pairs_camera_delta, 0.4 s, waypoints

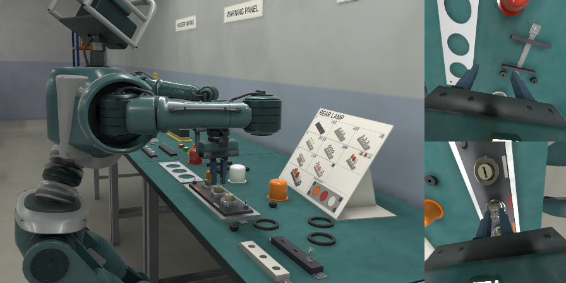R 19 115 1258, 0 98 19, -93 7 -36, 18. L -16 31 1600, -2 98 19, 93 -6 37, 70. Base. Camera 419, 2 -98 -19

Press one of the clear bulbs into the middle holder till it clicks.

R: position x=+0 y=+15 z=+3 grip=-8 | L: position x=+0 y=+0 z=+0 | base forward=+0 left=+0 turn_left=+0.0
